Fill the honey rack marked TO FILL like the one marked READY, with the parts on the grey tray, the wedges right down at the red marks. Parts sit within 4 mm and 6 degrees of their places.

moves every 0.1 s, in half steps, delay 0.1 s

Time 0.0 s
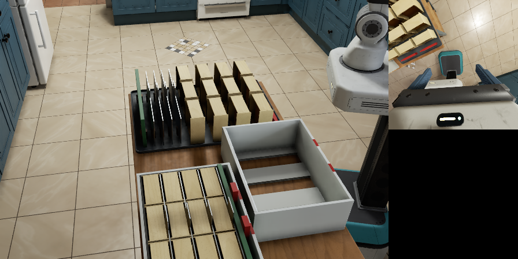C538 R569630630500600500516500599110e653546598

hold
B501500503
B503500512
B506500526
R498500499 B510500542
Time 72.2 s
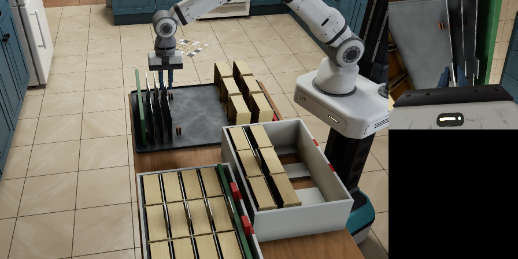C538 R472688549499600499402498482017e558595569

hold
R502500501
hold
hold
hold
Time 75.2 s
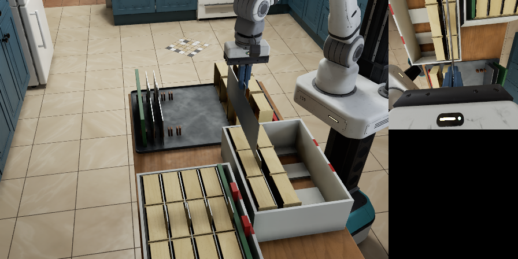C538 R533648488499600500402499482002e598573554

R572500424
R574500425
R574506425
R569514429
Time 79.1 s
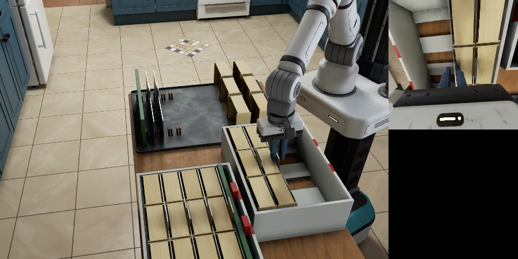C538 R555687460507600501402507483013e595586531

R492476525500500500540
R484478560499500502540
R475488590499500502540
R471496606501500503533
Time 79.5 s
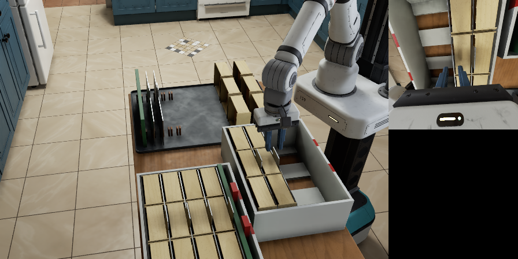C538 R552684469506600500402506482027e596582536

R470500607501500503500
R471500608500500504500
R470500610
R470500610502500504500
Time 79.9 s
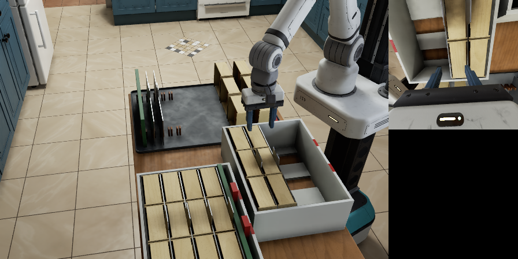C538 R546683493504600499402504483056e597575549

R470502607502500504500
R471502608501500503500
R471500606500500504500
R474500592
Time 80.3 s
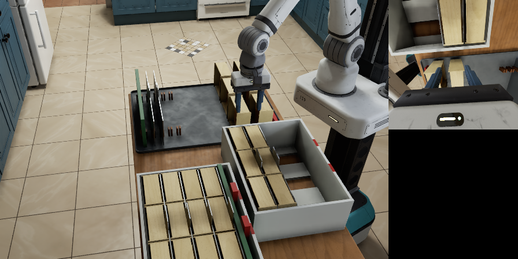C538 R539684516502600499402502483056e599571561

R480500570502500504500
R487500541
R495500520
hold
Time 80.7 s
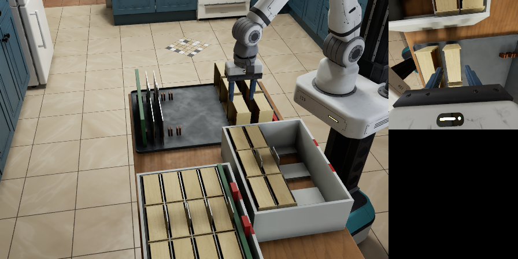C538 R535684529500600500402500483056e600569567

hold
hold
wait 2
R499516502
R499534502
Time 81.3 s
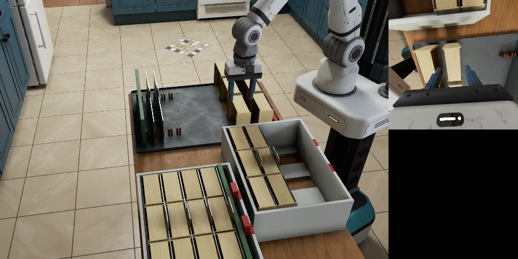C538 R535684530500600500402500483056e600569568

R499542502
R499538502500500500477
R502526501
R500512500
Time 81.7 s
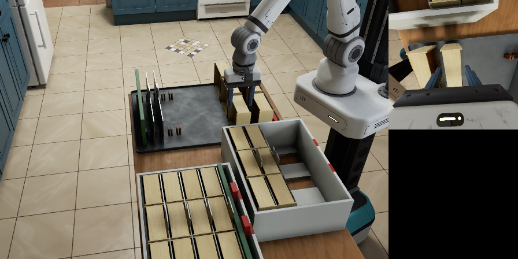C538 R535692530500600500402500483056e596571565

hold
R500500500
hold
hold
hold
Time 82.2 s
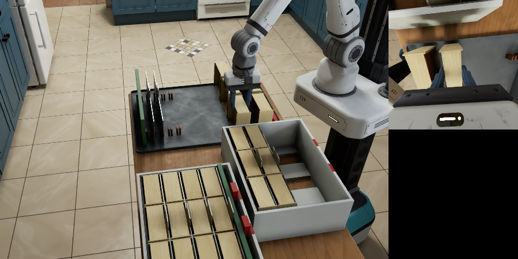C538 R535693530500600500402500483039e595572565

hold
R500482500
R500458500
R502428501
R502408501
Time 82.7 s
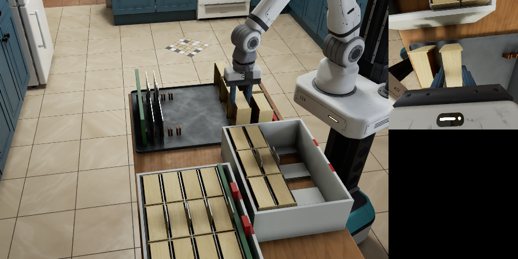C538 R535687530500600500402500483039e597570566

R500402500
R503410495
R514428476
R527446453
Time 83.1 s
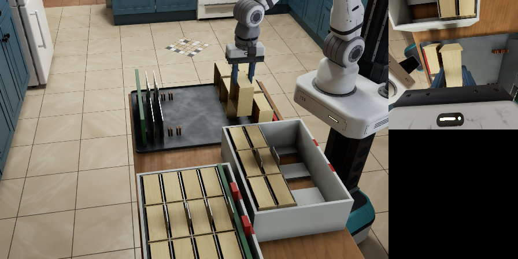C538 R535667529500600500402500483039e607567571

R540466431
R548482417
R552494410
R555500409
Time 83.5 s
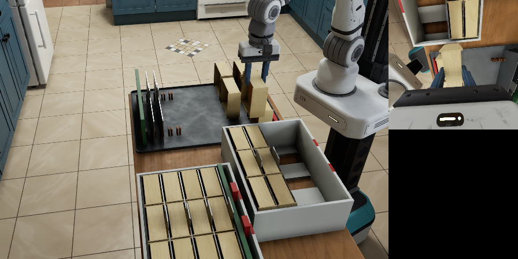C538 R545660514499600501402499483039e611566570

R553500408
R551500412
R542500427
R531500446
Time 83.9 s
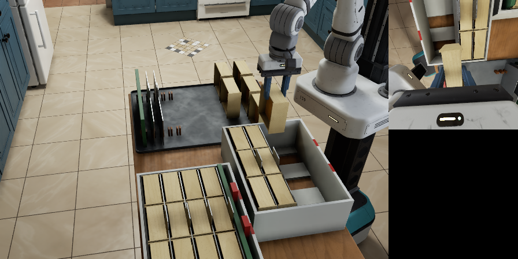C538 R556661495499600501402499482039e611567563

R518500469
R508500486
hold
hold
